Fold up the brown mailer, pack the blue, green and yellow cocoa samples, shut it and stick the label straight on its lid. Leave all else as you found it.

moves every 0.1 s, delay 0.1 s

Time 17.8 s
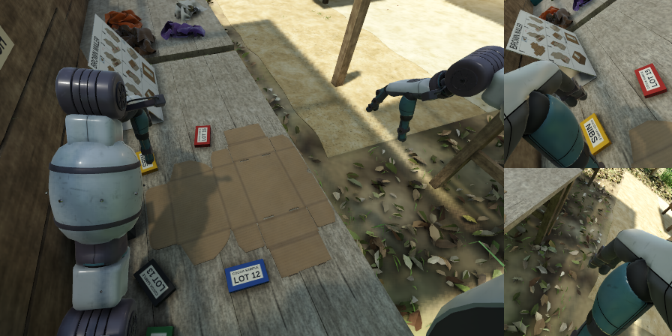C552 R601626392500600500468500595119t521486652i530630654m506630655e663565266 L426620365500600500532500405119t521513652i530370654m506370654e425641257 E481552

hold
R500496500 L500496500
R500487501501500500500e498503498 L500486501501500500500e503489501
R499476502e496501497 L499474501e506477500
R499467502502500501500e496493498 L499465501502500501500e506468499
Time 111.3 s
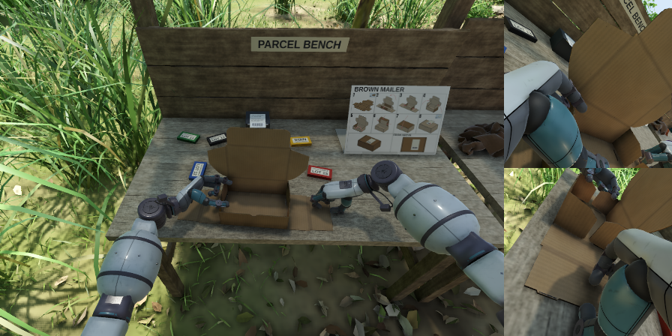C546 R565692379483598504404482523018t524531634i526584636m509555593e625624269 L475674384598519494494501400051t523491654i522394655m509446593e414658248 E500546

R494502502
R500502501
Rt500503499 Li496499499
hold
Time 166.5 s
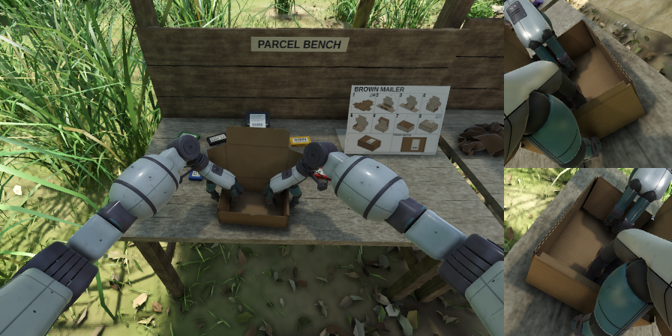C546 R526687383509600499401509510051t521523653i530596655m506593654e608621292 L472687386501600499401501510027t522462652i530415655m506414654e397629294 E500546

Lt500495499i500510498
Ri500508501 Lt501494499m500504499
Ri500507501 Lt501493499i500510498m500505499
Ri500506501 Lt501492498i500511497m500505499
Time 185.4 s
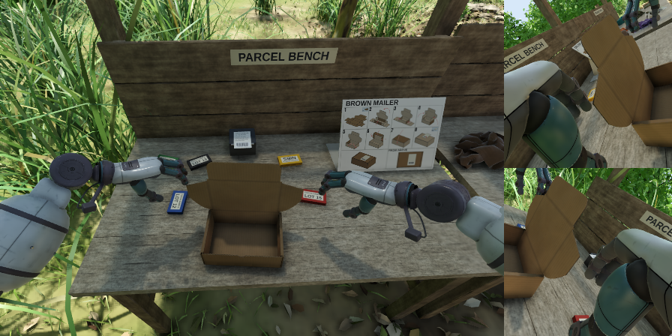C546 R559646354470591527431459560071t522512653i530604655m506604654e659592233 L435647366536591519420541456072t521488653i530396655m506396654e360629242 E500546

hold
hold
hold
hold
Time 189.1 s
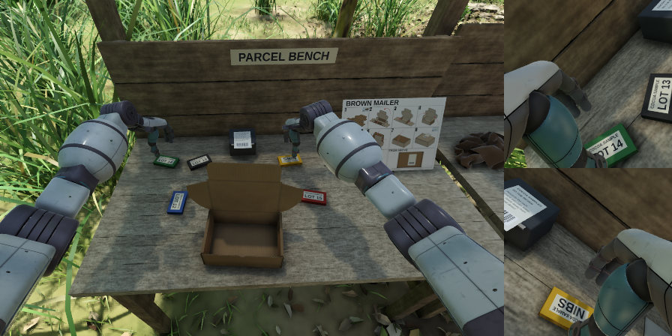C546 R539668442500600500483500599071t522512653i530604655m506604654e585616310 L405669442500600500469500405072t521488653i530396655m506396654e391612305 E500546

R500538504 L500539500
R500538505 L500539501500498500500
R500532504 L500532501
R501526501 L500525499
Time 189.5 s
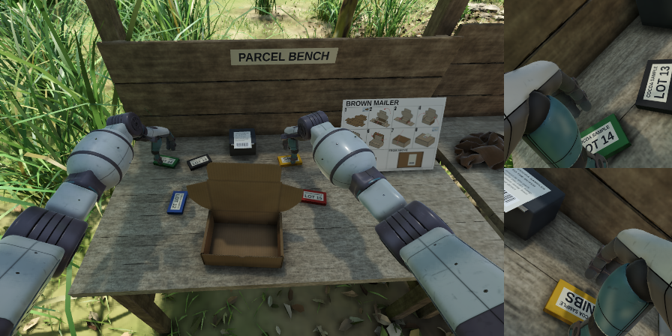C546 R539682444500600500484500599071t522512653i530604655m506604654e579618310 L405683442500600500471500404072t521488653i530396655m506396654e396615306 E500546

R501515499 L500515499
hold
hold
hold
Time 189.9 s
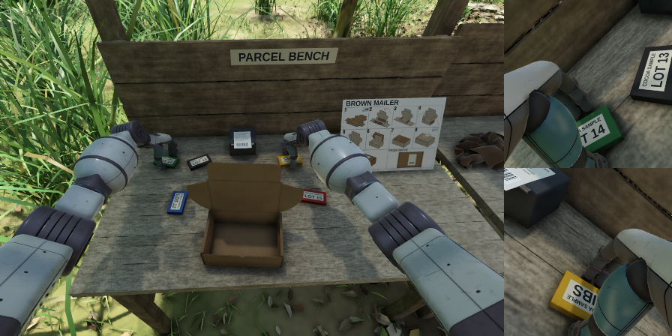C546 R539688444500600500484500599071t522512653i530604655m506604654e578619310 L405689442500600500472500404072t521488653i530396655m506396654e398615307 E500546

hold
hold
hold
R500499501
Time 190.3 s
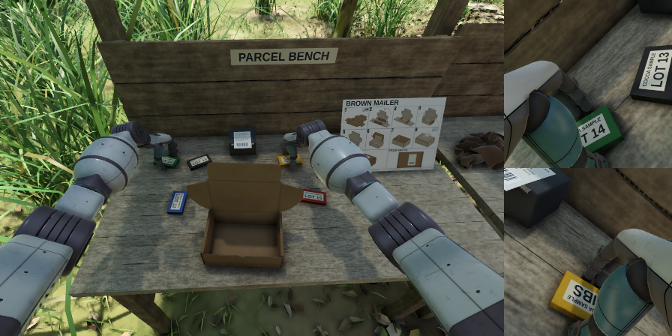C546 R539688444500600500484500599071t522512653i530604655m506604654e578619310 L405689442500600500472500404072t521488653i530396655m506396654e398615307 E500546

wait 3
Rt500501500i500499500m500498500 Lt500497500i500502500m500502500
Rt499505500i500495500m500495500 Lt500494500i500505500m500505500
Rt499508500i500492500m500492500 Lt500491500i500508500m500509500
Rt500511500i500489500m500490500 Lt500489500i500510500m500510500
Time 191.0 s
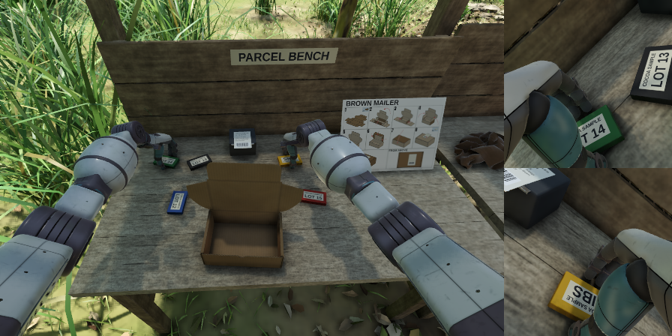C546 R539688444500600500484500599066t521515653i530602655m506601654e578619310 L405689442500600500472500404065t521485653i530399655m506399654e398615307 E500546

Rt500511500i500489500m500489500 Lt500489500i500511500m500511500
Rt500510500i500489500m500488500 Lt500490500i500512500m500511500
Rt500500499i500499500m500500499 Lt500500499i500501500m500500499
Rt500506499i500498499m500501499 Lt500494499i500502499m500499499
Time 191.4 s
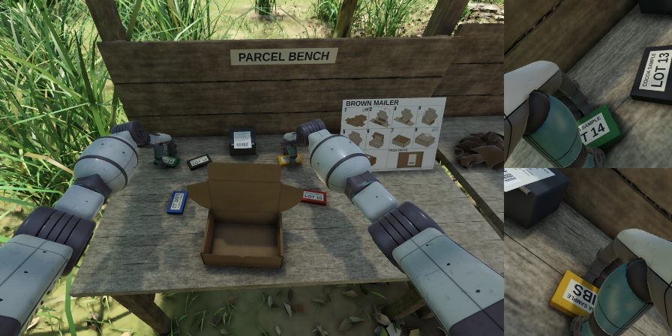C546 R539688444500600500484500599052t521520654i530592655m506592655e578619310 L405689442500600500472500404051t521480654i530408655m506408655e398615307 E500546

Rt501511498i500496499m500500499 Lt501488498i499504498m500500498
Rt501512499 Li499506499
Rt501512499i500492499m500495499 Lt501488499i500508499m500505500
Ri500491499m500494499 Li500509499m500505500
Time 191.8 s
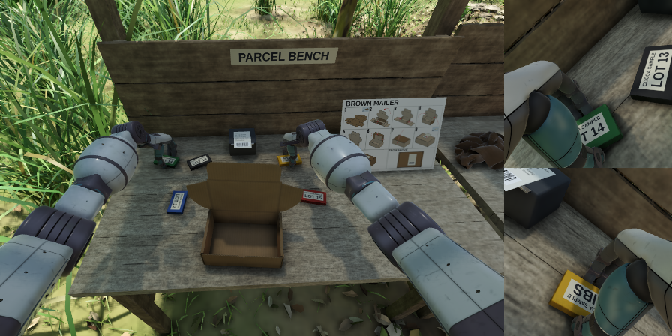C546 R539688444500600500484500599052t521522653i530594655m506594655e578619310 L405689442500600500472500404052t521478653i530406654m506406654e398615307 E500546

hold
Rt501512498
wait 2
R500497500 L500498500
R500486500 L500487500
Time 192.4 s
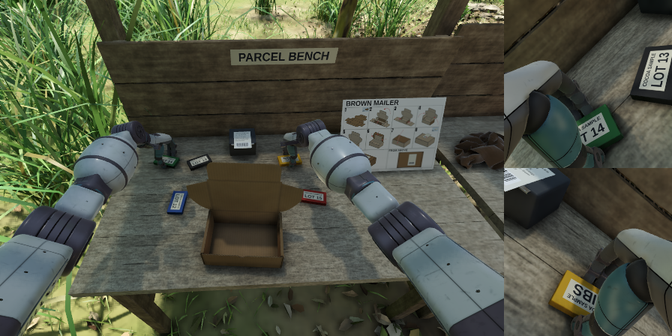C546 R539688444500600500484500599051t522522653i530593655m506593655e578619310 L405689442500600500472500404051t521478653i530407655m506407655e398615307 E500546

R500472500e512493501 L500474500
R501455498 L500458499500501500500
R502447492500499500500 L501450494500502500500
R505453473499495500500 L504451479500507500500
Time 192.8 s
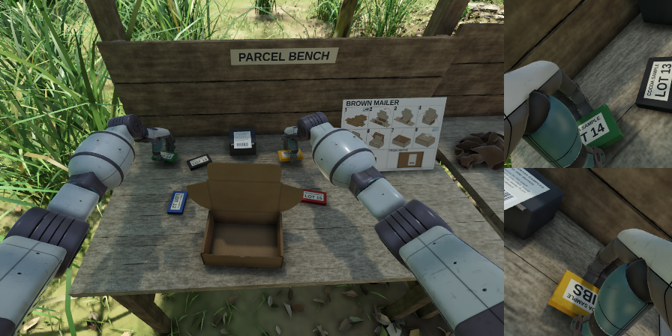C546 R539675444500600501484499599051t522522653i530593655m506593655e585616310 L405677442500600500471500404051t521478653i530407655m506407655e392614304 E500546

R509465455499491500500 L507461462500513499500
R513482440499488501500 L509476447499519499500
R514491434499487501500e554511457 L511487440499522499500
R515498432499486501500e553506455 L512495437499523500500
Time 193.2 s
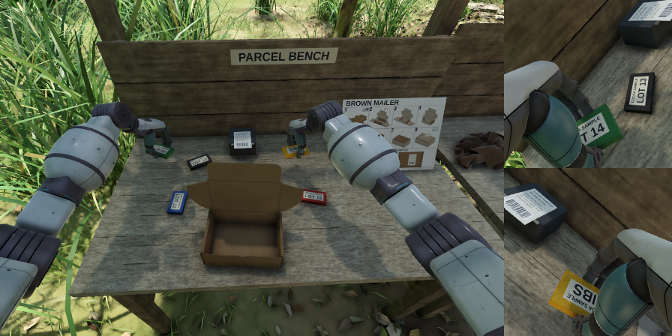C546 R543662426500600501472499596051t522522653i530593655m506593655e604621296 L408663426499600500453500412051t521478653i530407655m506407655e379618291 E500546

R514500432498486501500 L512498437499523499500
R514500433498486501500 L511497438499523499500
R514500432498486500500 L511498437499524499500
R514500432499486500500 L512499436498524499500
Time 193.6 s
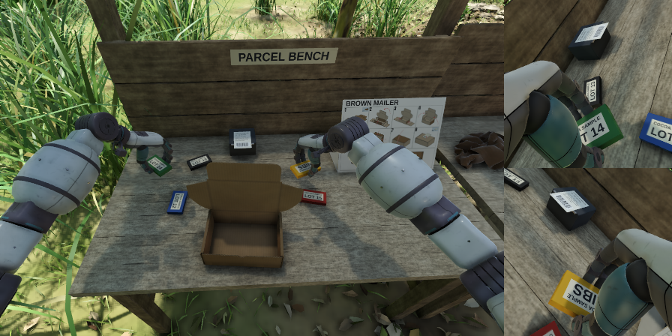C546 R548661399500600501455499589051t522522653i530593655m506593655e623621277 L412662401499600501428500431051t521478653i530407655m506407655e367620274 E500546

R514499432499486501500 L512498437498523499500
R515499432498486501500 L512498437498523499500
R515499433498485501500 L512498436499523500500
R513499433498481500500 L512498436499523500500
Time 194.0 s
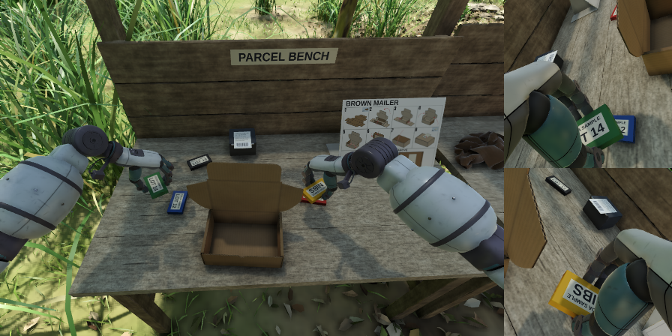C546 R553661372500600501438499579051t522522653i530593655m506593655e640614258 L417661376499600501410500457051t521478653i530407655m506407655e357619260 E500546

R511499434498476500500 L512498438498523499500
R508498442498470500500 L511499442498522499500
R505497453498466501500 L510499448498520499500
R502497466498466501500 L508500457498516500500
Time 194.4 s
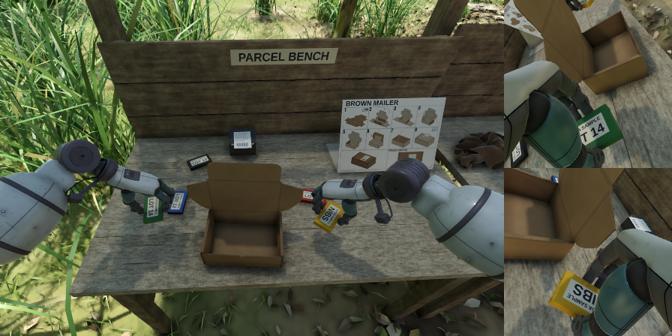C546 R557660347501600501415500552051t522522653i530593655m506593655e652601248 L421660352500600501401500486051t521478653i530407655m506407655e350615249 E500546

R500498475498468501500 L506500469499512500500
R500498483498474501500 L503500483499507499500
R499498488499481501500
R500499493499489500500
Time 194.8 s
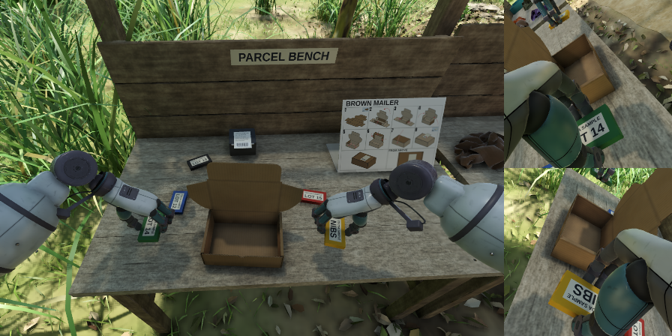C546 R557658337500600501401500515051t522522653i530593655m506593655e653599249 L423659340500600501400500501051t521478653i530407655m506407655e347613245 E500546

L500501500499500500500
L500500500
hold
Rt500512499
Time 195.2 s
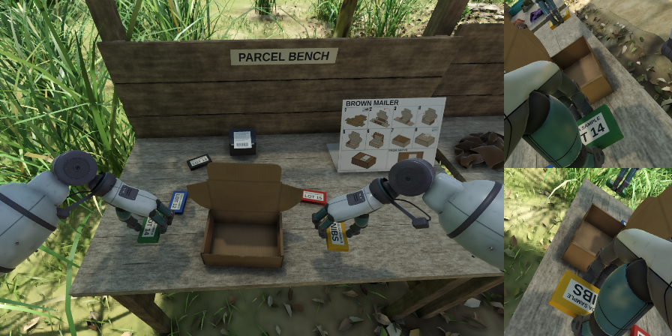C546 R557658336500600500400500508051t522522653i530593655m506593655e652599250 L423659340500600500400500501051t521478653i530407655m506407655e348613246 E500546

hold
B499500500
B491502499
B478505498
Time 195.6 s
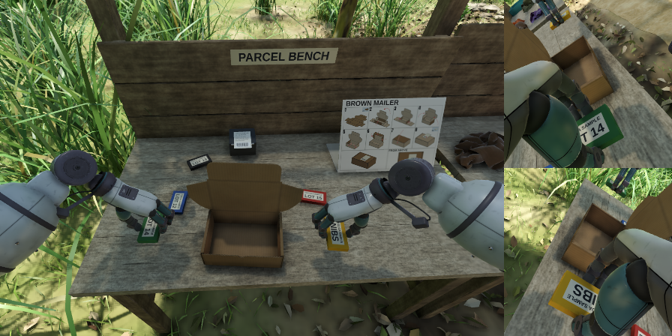C546 R557659335500600500400500508051t521521653i530592655m506593655e652599249 L423660340500600499400500501051t521478653i530407655m506407655e347613245 E500546

B462509497
B449512496
B442513495
B442513495
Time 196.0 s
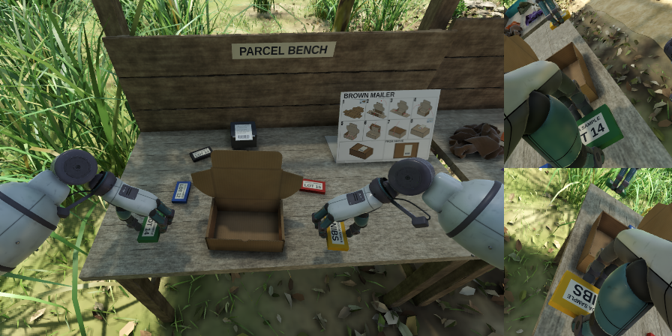C546 R557658336500600500400500508051t521521654i530592655m506593655e652599250 L423659340500600500400500501051t521478653i530407655m506407655e348613246 E500546

B448512495
B460510496
B476506498
hold
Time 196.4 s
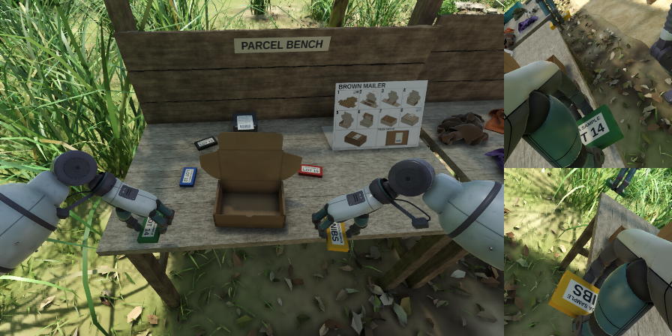C546 R557658337500600501400500508051t521521654i530592655m506593655e653599251 L423659341500600500400500501051t521478653i530407655m506407655e348613247 E500546

hold
hold
hold
hold
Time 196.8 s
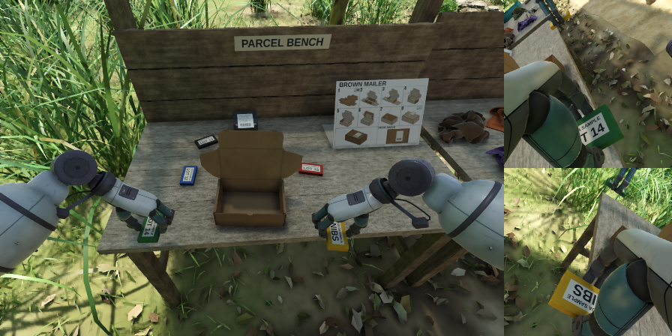C546 R557659335500600500400500508051t521521654i530592655m506593655e652599248 L423660340500600500400500501051t521478653i530407655m506407655e347613244 E500546

hold
hold
hold
hold
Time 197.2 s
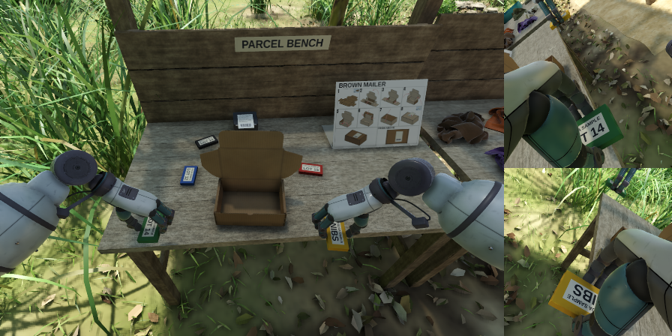C546 R557658336500600500400500508051t521521654i530592655m506593655e652599250 L423659340500600500400500501051t521478653i530407655m506407655e348613246 E500546

hold
R502499513 L511500505
R504500528 L524500512
R506501546500499500500 L539501520
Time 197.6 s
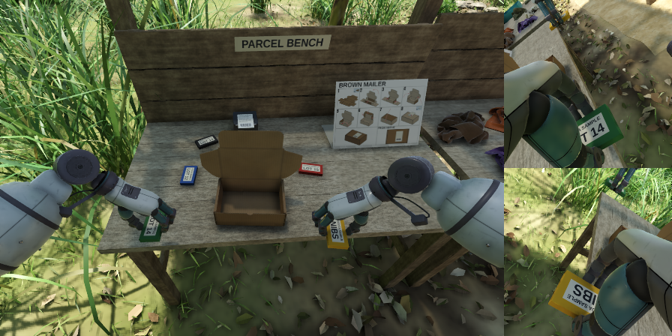C546 R558658342500600500400500508051t521521654i530592655m506593655e650601254 L428659343500600500400500501051t521478653i530407655m506407655e351615250 E500546

R508502556 L547502526500499500500
R509500561500499500500 L554502529
R509499557 L556501529
R507499546501499500500 L557500529
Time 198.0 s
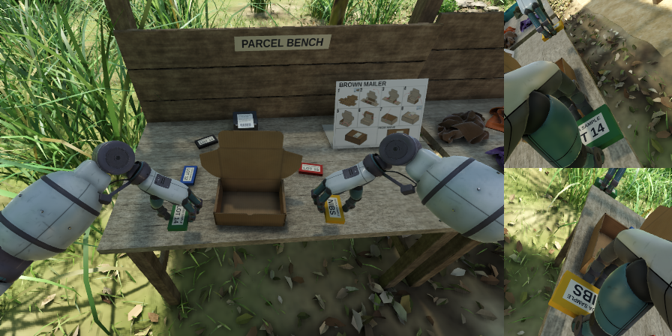C546 R561658363499600499400499507051t521521654i530592655m506593655e640607268 L448660353500600499400500500051t521478653i530407655m506407655e364624264 E500546

R505500534 L557500529
R503500518 L558500529501499500500
R501500507 L559501529
L558501529
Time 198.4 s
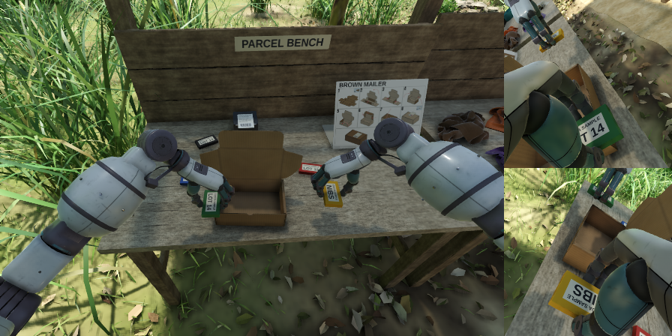C546 R563659373499600500400499506051t521521654i530592655m506593655e636608274 L471660365500600500400500499051t521478653i530407655m506407655e382629280 E500546

L557502529
L554508528501499499500
L549519525
R500500500 L531537516
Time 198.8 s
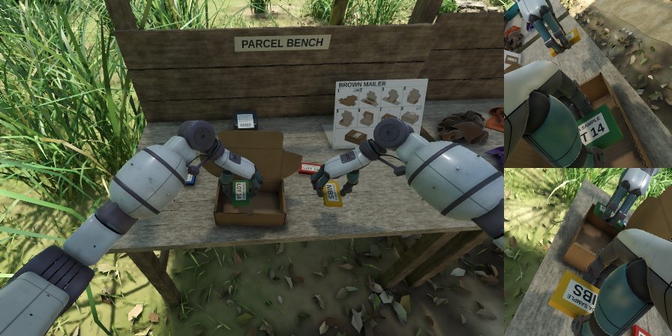C546 R563659373500600500400500506051t521521654i530592655m506593655e636608275 L491662375500600500400500499051t521478653i530407655m506407655e396630291 E500546

L513549507
L500550500
L498542499
L498531499
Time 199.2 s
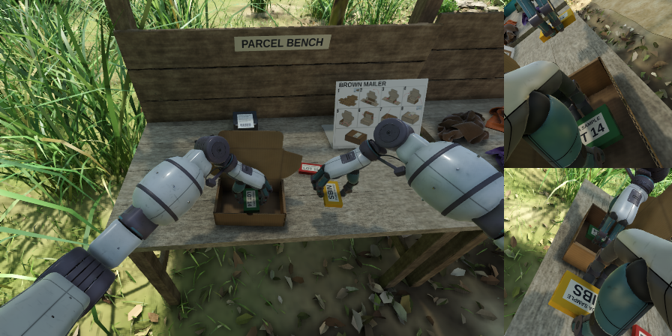C546 R563658373500600500400500506051t521521654i530592655m506593655e636608274 L497682378500600500400500499051t521478653i530407655m506407655e406635291 E500546

L499522500
L500512500
hold
hold
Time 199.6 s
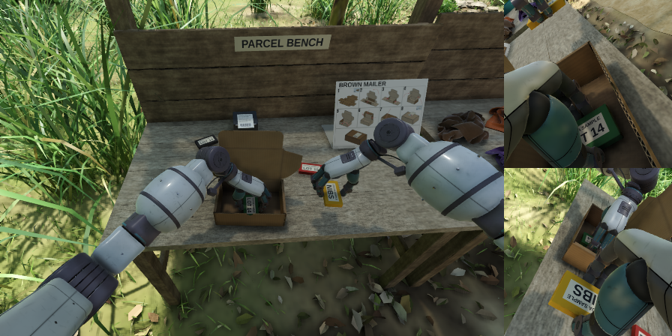C546 R563659373500600500400500506051t521521654i530592655m506593655e636608274 L497688378500600500400500499051t521478653i530407655m506407655e407636290 E500546

L499500499
hold
hold
hold
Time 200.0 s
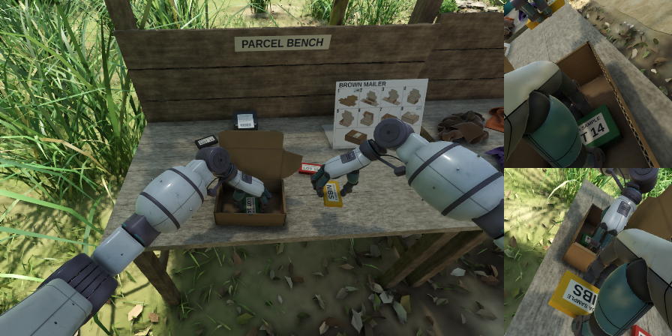C546 R563659373500600500400500506051t521521654i530592655m506593655e636608274 L497688378500600501400500499051t521478653i530407655m506407655e407636290 E500546

R501500500
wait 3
Lt500494499i500504499m500502499
Lt499500500i500501500m500501500
Lt500501500i500499500m500499500
Li500499500
Lt501500500i500499500m500498500
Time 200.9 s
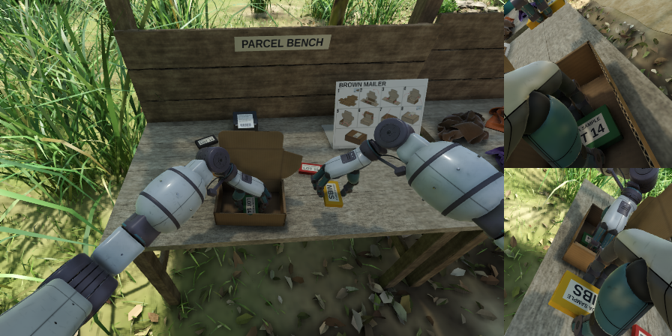C546 R563659373500600500400500506051t521521654i530592655m506593655e636608274 L497688378500600501400500498054t521480653i530406655m506406655e407636290 E500546

Lt500501500i500499500
Lt500505500i500495500m500495500
Lt500509500i500490500m500492500
Lt500507500m500491500
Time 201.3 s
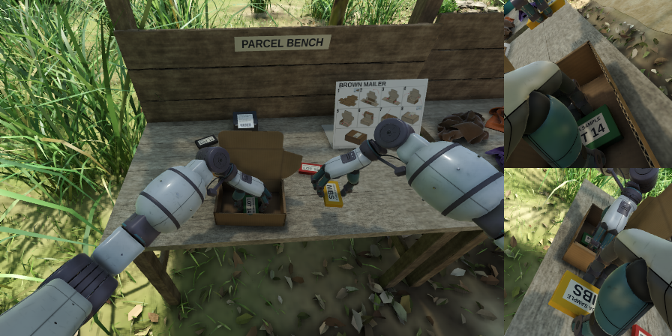C546 R563659373500600500400500506051t521521654i530592655m506593655e636608274 L497688378500600501400500499063t521484654i530401655m505401655e407636290 E500546

Li500495500
Lm500498500
hold
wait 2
L500493500
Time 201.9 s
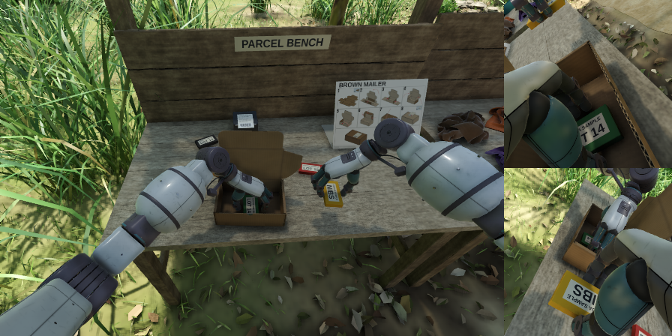C546 R563659373500600500400500506051t521521654i530592655m506593655e636608274 L497688378500600501400500498072t521489653i530396655m505396655e407636290 E500546

L500479500
R492500501 L499462501
R479500502 L499448500
R461501503 L486448500
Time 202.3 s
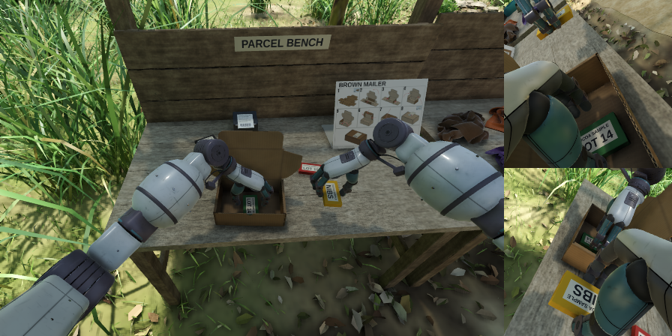C546 R560659373500600500400500506051t521521654i530592655m506593655e634609276 L496675378500600501400500498072t521489653i530396655m505396655e404633292 E500546

R447501504 L464460502
R437501505e472512525 L443478503
R432502505 L433490503499500500500
R430500507 L430495503
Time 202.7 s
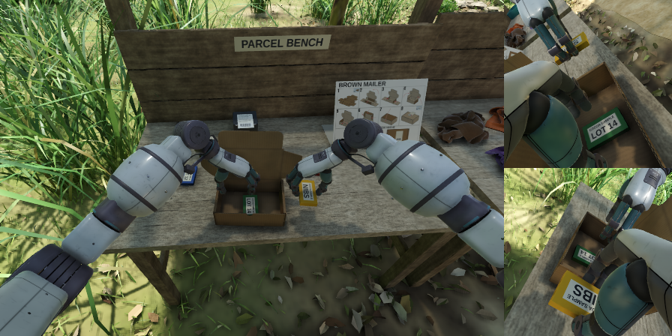C546 R536659375500600500400500506051t521521654i530592655m506593655e624614285 L478663378500600501400500498072t521489653i530396655m505396655e391628290 E500546

R430500506 L430497503
R431500506 L431498503
R431502505 L431498503
R440512505 L433498511
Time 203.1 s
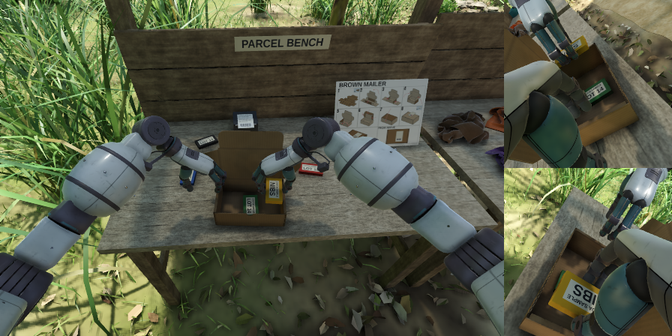C546 R508660378500600500400500506051t521521654i530592655m506593655e606619296 L450662380500600500400500499072t521489653i530396655m505396655e377623284 E500546

R455531503 L437498523
R475546502500500500500 L449499538
R491548501 L467499553
R500539501 L482499563
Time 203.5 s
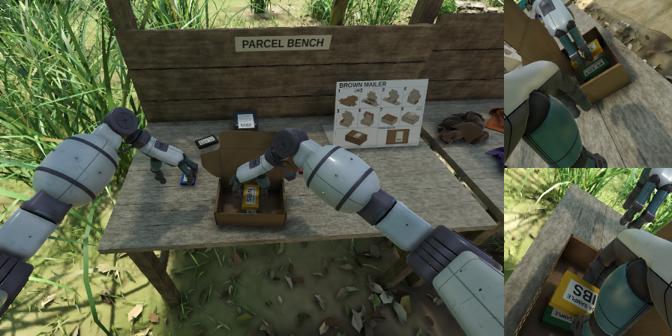C546 R496674379500600499400500506051t521521654i530592655m506593655e595625298 L429662393501600500400501498072t521489653i530396655m505396655e377616290 E500546

R503529500 L491499567
R501519499 L501501559
R500508499 L518504544
R500502499 L526510527
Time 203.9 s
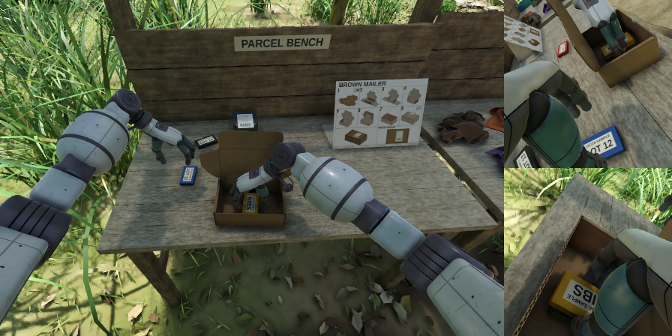C546 R495683379500600500400500506051t521521654i530592655m506593655e593627295 L426662414501600499400501499072t521489653i530396655m505396655e388608307 E500546

L519520512
L507522503
L501515500
L500504501
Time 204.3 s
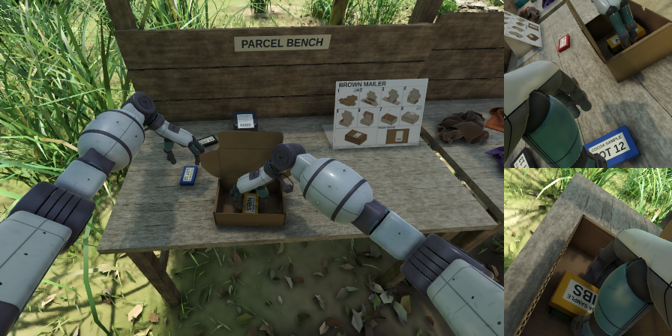C546 R496683379500600500400500506051t521521654i530592655m506593655e594627295 L432669419500600500400500498072t521489653i530396655m505396655e398606314 E500546

hold
L501501500500501500500
Rt502513498 L501500500
hold
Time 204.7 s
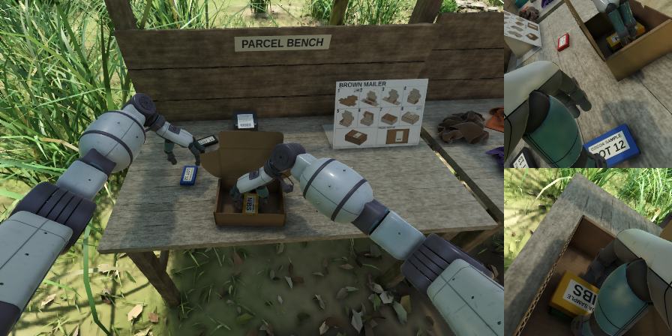C546 R496683379500600500400500506051t521521653i530592655m506593655e594627295 L433669420500600500400500499072t521489653i530396655m505396655e399606314 E500546

Rt501510499i499494499m501496499 L500501500
Rt500504500i500497500m500499500 L499512499
Rt499500500i501500500m500501500 L499524499500502500500
Rt499499500i500501500 L500535499
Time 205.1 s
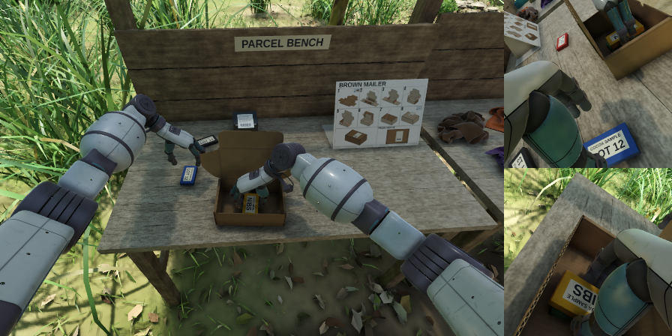C546 R496683379500600500400500506053t522520654i530593655m506593655e594627296 L432674419500600500400500500072t521489653i530396655m505396655e401606315 E500546

R500499501i500501500m500501500 L501538500500502500500
R500488501t500499500i500501500m500501500 L500535500
R500475500t500498500i500503500m500503500 L500527500
R502458500t500494500i500507500m500506500e512485507 L500514500
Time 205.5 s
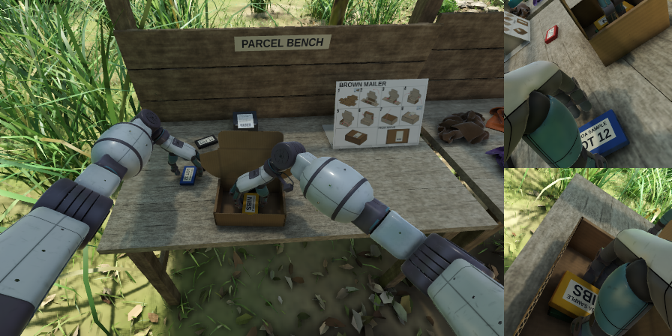C546 R496678379500600500400500506056t521519654i530595655m506595655e595626296 L432687419501600500400501502072t521489653i530396655m505396655e407606317 E500546

R507450499501502501500t500492500i500509500m500509500 L500506499
R526454497502507505500
R545465493503513510500t500497500
R561476491503517513500
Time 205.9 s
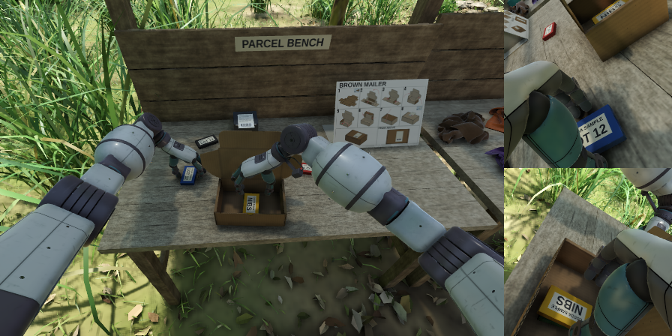C546 R505661378494600503401494515072t521512654i530603655m506604655e607622292 L433689419500600500400500502073t521489653i530396655m505396655e409606318 E500546

R565478491504519514500
R566481491504519514500 Lt500499500
R565483490504519513500 L500500500500501500500
R562484491504518512500
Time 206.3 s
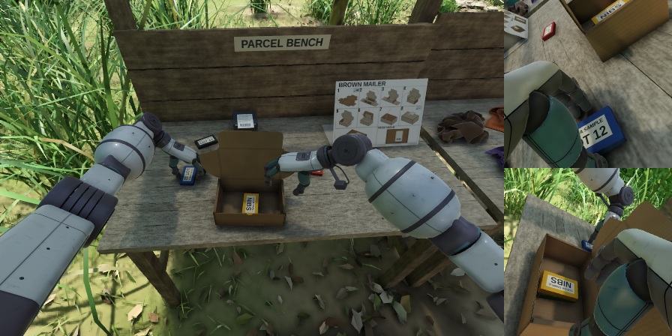C546 R529652374477597513411474539072t521512654i530604655m506604655e629621269 L432689419500600500400500502072t521488653i530396655m505396655e408606318 E500546

R557485492504517512500
R547488494504514510500
R535492495503510507500
R519496497502506504500
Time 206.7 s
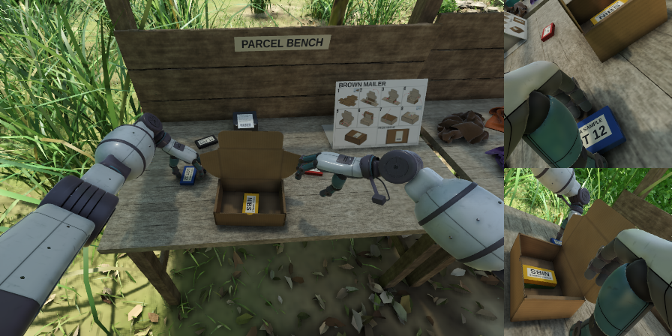C546 R547646372468592523425460553072t521512654i530604655m506604655e640617250 L432689419500600500400500503072t521488653i530396655m505396655e408606319 E500546

R508499500
hold
R500500501
hold
